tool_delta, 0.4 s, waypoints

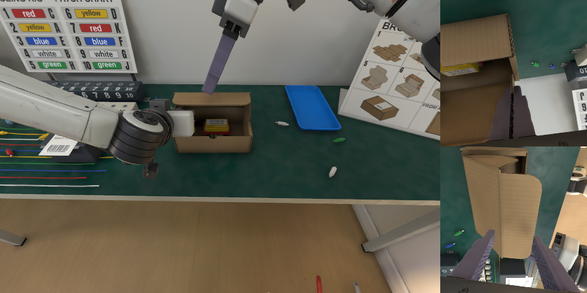R -20 222 396, -38 92 -6, -10 -11 -99, 63. L -118 326 410, 0 51 86, -100 -1 1, 2. Base. Head -3 49. Camera 1241, 0 75 66, 100 0 0

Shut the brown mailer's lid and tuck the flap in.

R487498540493506489500 L501500501500501500498 B500500500
